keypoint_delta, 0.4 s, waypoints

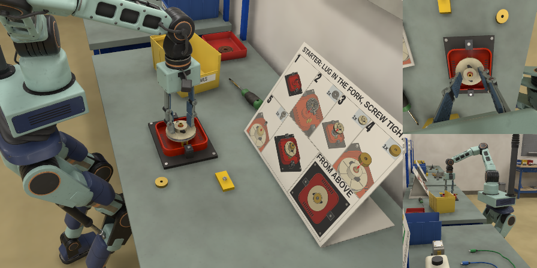R -56 661 865, 0 100 0, -86 0 -52, 48. Base. Camera 729, 0 63 78, 100 0 0

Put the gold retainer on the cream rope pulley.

R490470470500500500500500500 B500500500
